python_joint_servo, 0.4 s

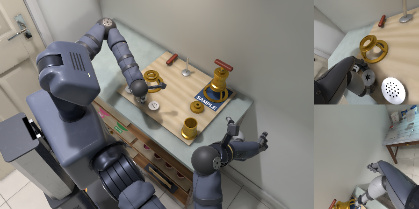R joints 11 71 29 142 -120 85 -50, 456 -331 352, 75 56 -36, 51 -83 -22, 96, tips 15 -12 123, 21 106 124, 4 106 125, -13 107 122, -28 104 102. L joints 93 31 -113 129 68 -108 163, 392 173 32, 0 0 -100, -44 -90 0, 49, tips 15 -13 125, 24 -76 126, 6 -78 126, -10 -40 66, -22 -39 60. Torso joints 671. Base. Camera -1 -492 1030, 35 47 -81, 80 -59 0
right.servo_j([0.194, 1.241, 0.511, 2.478, -2.091, 1.487, -0.871])
right.gripper.move(0.096)
right.move_thumb(0.015, -0.012, 0.123)
right.move_index(0.021, 0.106, 0.124)
right.move_middle(0.004, 0.106, 0.125)
right.move_ring(-0.013, 0.107, 0.122)
right.move_little(-0.028, 0.104, 0.102)
left.servo_j([1.618, 0.539, -1.970, 2.254, 1.181, -1.877, 2.853])
left.gripper.move(0.049)
left.move_thumb(0.015, -0.013, 0.125)
left.move_index(0.024, -0.076, 0.126)
left.move_middle(0.006, -0.078, 0.126)
left.move_ring(-0.010, -0.040, 0.066)
left.move_little(-0.022, -0.039, 0.060)
torso.move(0.671)
base.move(0.000, 0.000, 0.000)

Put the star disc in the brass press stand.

right.servo_j([0.195, 1.242, 0.513, 2.478, -2.089, 1.488, -0.871])
left.servo_j([1.689, 0.529, -1.997, 2.269, 1.234, -1.847, 2.859])
left.gripper.move(0.033)
left.move_thumb(0.015, -0.021, 0.124)
left.move_index(0.023, -0.074, 0.125)
left.move_middle(0.006, -0.074, 0.124)
left.move_ring(-0.010, -0.040, 0.061)
left.move_little(-0.021, -0.040, 0.056)
